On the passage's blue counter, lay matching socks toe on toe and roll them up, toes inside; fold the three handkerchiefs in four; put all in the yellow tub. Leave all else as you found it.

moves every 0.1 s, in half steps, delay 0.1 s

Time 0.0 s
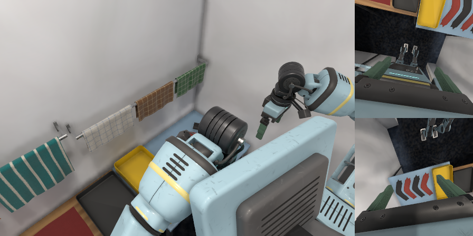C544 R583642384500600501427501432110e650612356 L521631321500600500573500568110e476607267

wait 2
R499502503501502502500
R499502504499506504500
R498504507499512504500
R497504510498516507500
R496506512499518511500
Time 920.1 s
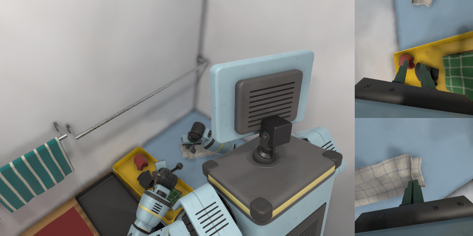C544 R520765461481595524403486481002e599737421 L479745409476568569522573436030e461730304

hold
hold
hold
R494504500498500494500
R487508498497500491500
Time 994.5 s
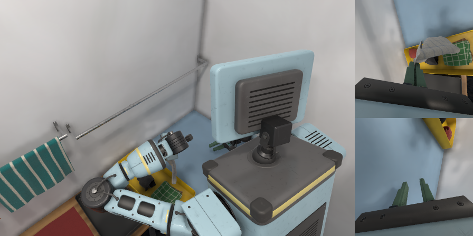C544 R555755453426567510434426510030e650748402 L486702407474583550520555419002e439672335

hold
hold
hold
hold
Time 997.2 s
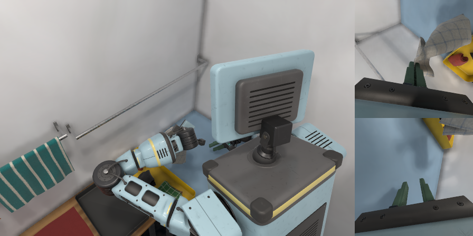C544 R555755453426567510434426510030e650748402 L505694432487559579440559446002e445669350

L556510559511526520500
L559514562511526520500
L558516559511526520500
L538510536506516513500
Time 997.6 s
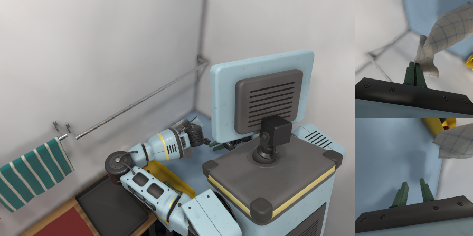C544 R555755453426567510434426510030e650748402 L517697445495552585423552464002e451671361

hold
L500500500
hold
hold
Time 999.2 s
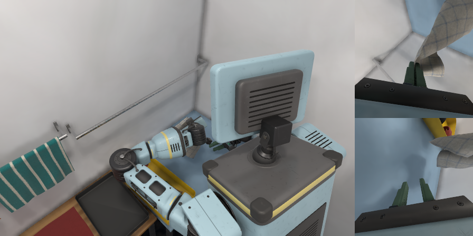C544 R555755453426567510434426510030e650748402 L520698448497550587419550468002e454672365

hold
hold
hold
hold
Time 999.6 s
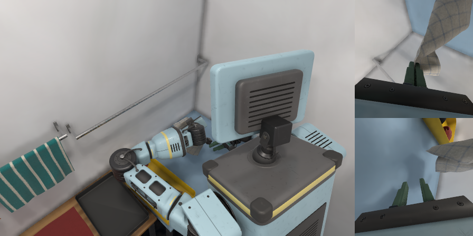C544 R555755453426567510434426510030e650748402 L520698448497550587419550468002e454672365

hold
hold
hold
hold
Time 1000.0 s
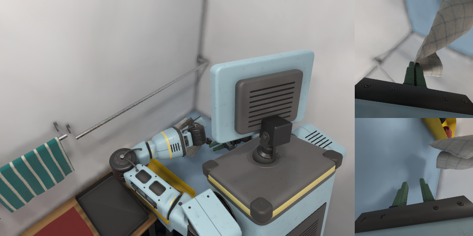C544 R555755453426567510434426510030e650748402 L520698448497550587419550468002e454672365

hold
hold
hold
hold
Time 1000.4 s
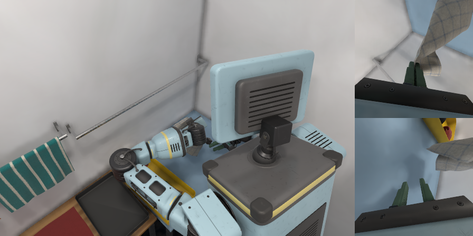C544 R555755453426567510434426510030e650748402 L520698448497550587419550468002e454672365

hold
hold
hold
hold
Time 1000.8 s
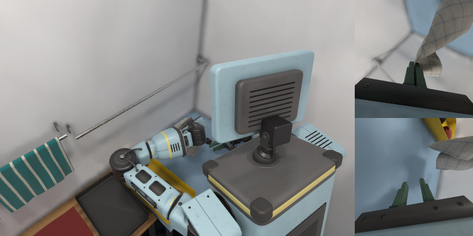C544 R555755453426567510434426510030e650748402 L520698448497550587419550468002e454672365

hold
hold
hold
hold
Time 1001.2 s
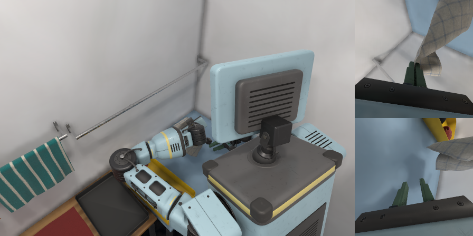C544 R555755453426567510434426510030e650748402 L520698448497550587419550468002e454672365

hold
hold
hold
hold
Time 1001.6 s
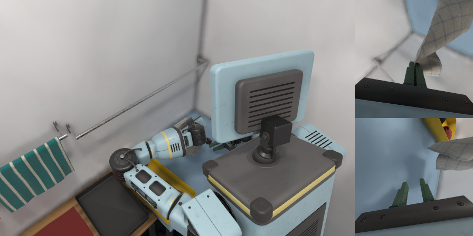C544 R555755453426567510434426510030e650748402 L520698448497550587419550468002e454672365

hold
hold
hold
hold
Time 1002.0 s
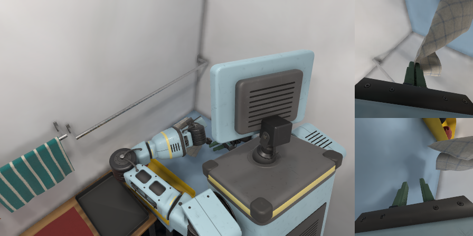C544 R555755453426567510434426510030e650748402 L520698448497550587419550468002e454672365

hold
hold
hold
R496494495488502508500 L500488500
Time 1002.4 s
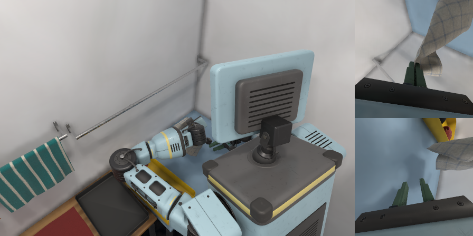C544 R555755453426567510434426510030e650748402 L520698448497550587419550468002e454672365

R493488492474502515500 L500478500503500501500
R490486491466502518500 L500472500504500501500
R490486491468504517500 L500474500504500501500
R490486489468504517500 L500472500504500501500
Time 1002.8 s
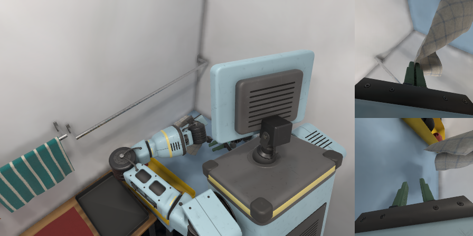C544 R553753451420559499442422525030e649749401 L520693448497548588419550469002e454670365

R490486489468504517500 L500472500504500501500
R490486491468504519500 L500474500504500501500
R492488490467502520500 L500474500504500499500
R492486490468502517500 L500474500504500499500
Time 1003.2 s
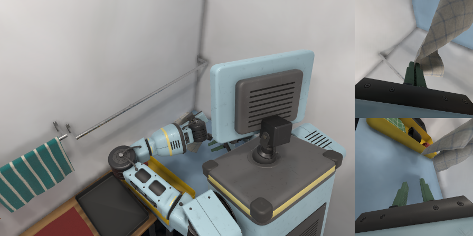C544 R551750449412546489454423545030e646750399 L521687448497545589419551471002e454668364

R490484491468504517500 L498474501504500501500
R490486491468504517500 L498474501504500501500
R490486491468504519500 L500474500504500501500
R490486489468504519500 L500472500504500501500
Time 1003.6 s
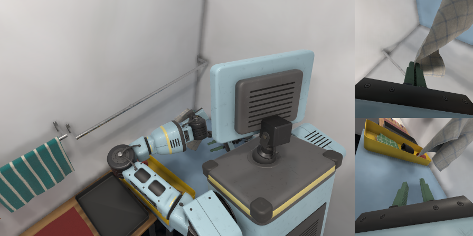C544 R549747447407531482465431564030e643751396 L520682448497543590419552472002e454665364

R490486491468504517500 L500474500504502501500e498480494
R492486490468502517500 L500484500e499486496
R490484491468502519500
R490486491466504518500
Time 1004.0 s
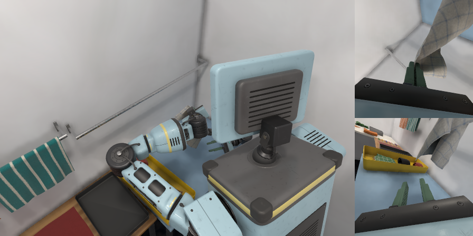C544 R548744445403515479474442578030e639753391 L520677448497541591419552474002e454662363

R490486491466504518500
R492486488468504519500
R490486489468504519500
R490486491468502517500e472502467
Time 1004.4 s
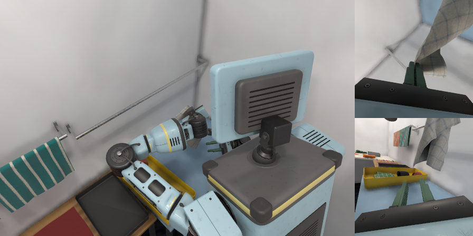C544 R545741442402494481485463591030e635754385 L520677448497541591419552474002e454662363

R490486491468502517500
R490486491468504517500
R492486490468504517500
R492484490468504519500
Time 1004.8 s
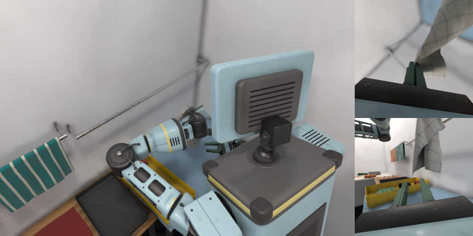C544 R543738440404477487490484598030e629755378 L520678448497541591419552474002e454662363

R490486491470504519500
R494492494480502511500
hold
hold
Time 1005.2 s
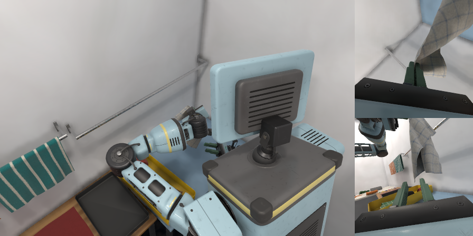C544 R542736438406465494493501600030e625754371 L520678448497541591419552474002e454662363

hold
hold
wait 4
R484498495500500500503
R468496492500500500508e491500503
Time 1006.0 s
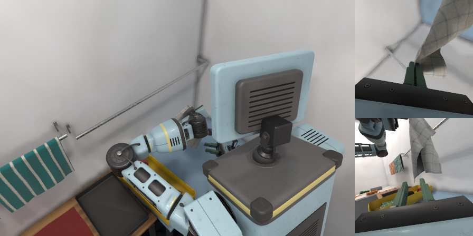C544 R542736438406466494493500600030e625754371 L520678448497541591419552474002e454662363

R461496490e491500505
R465498491e499502511
R468496494e505502515
R471494495e500500513
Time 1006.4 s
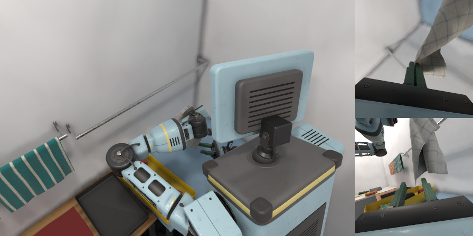C544 R534735436406465493493501600038e623754372 L520678448497541591419552474002e454662363

R473490496
R473490496
R476490498
R479490501
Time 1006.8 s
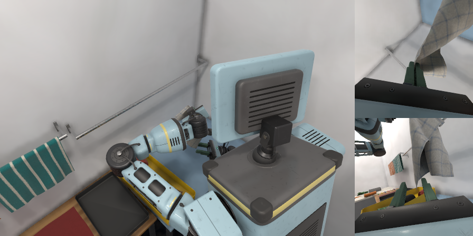C544 R528733436406465493493500600038e622754374 L520678448497541591419552474002e454662363

R488494502
hold
hold
hold
R500500500500500500494
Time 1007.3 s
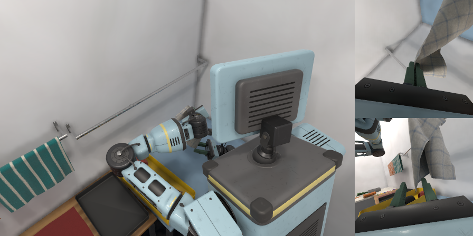C544 R526732436406465494493500600038e620754375 L520678448497541591419552474002e454662363

hold
R500500500500500500494
hold
R500500500500500500494
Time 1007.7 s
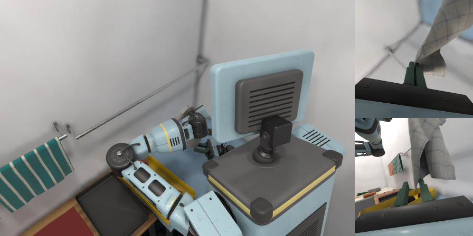C544 R526732436406465494493500600026e620754375 L520678448497541591419552474002e454662363

hold
hold
hold
R500500500500500500494
hold
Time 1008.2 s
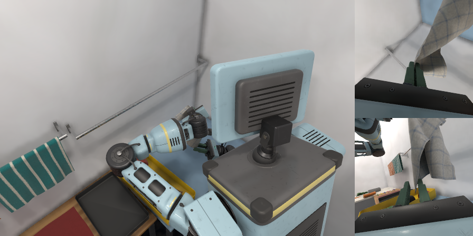C544 R526732436406465494493500600014e620754375 L520678448497541591419552474002e454662363

R500500500500500500495
hold
hold
hold
R500500500500500500497
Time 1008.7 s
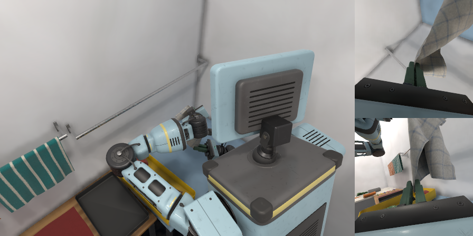C544 R526732436406465494493500600008e620754375 L520678448497541591419552474002e454662363

hold
R500500500500500500497
hold
hold
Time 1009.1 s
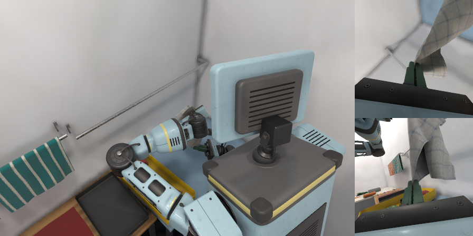C544 R526732436406465494493500600002e620754375 L520678448497541591419552474002e454662363

R500500500500500500504
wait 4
R507490508510502492500 L489504498
R515480518518506485500 L477508495
R518476521523508482500 L470512493
R516476522523508482500 L470514493
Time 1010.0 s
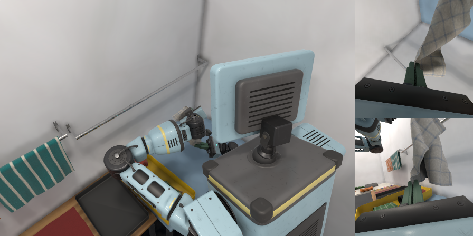C544 R527730438405471493495494600002e623755378 L518678448497541591419552474002e452663361

R514474523521508482500 L475514494
R511474521521508482500 L476516498
R508476518521508482500 L478518499
R506476517523508482500 L481518500
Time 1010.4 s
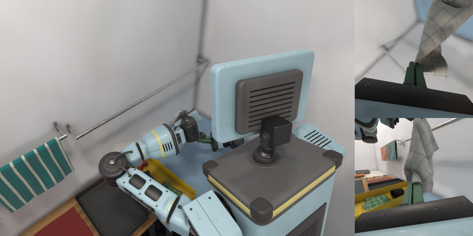C544 R531724442401485495499478598002e629754385 L512681447497541591419552474002e449666356

R503474514523508482500 L484520501
R501472515523508482500 L485520505502502499500
R499474515523508480500 L485522505502504499500
R497474516523508480500 L485524505502504499500
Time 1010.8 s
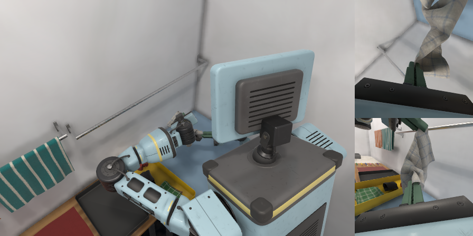C544 R531718446400501501500460592002e631753393 L508686447498540592419553475002e447669353

R496472514523508482500 L485526505502504499500
R496472514523506482500 L487528504502506499500
R494472515523508482500 L487530504
R493470517523508482500 L489532506502504499500
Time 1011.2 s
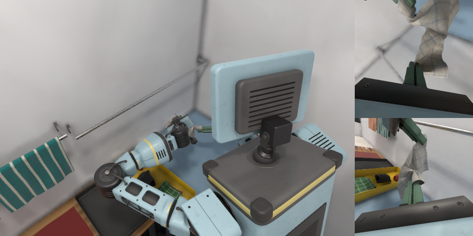C544 R530712449401515508498445583002e630751402 L505692448501539592418553479002e445673350

R493470517523508480500 L489532506504504501500
R491470518523508480500 L487534506504504501500
R489470518523508482500 L487536506502504499500
R489468518523508482500 L489538506502504499500
